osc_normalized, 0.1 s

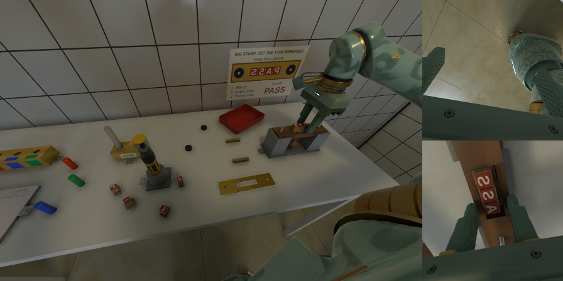R 374 -487 891, 1 1 -100, 93 -37 1, 36. L 341 455 1149, 0 0 -100, 0 -100 0, 110. Base. Head -31 45. Camera 230 -42 1177, 60 -37 -71, -52 -85 0

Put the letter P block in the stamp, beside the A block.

[0.004, -0.002, 0.026, 0.000, 0.000, 0.000, 0.35, 0.000, 0.000, 0.000, 0.000, 0.000, 0.000, -1.00, 0.000, 0.000, 0.000, 0.000, 0.000]
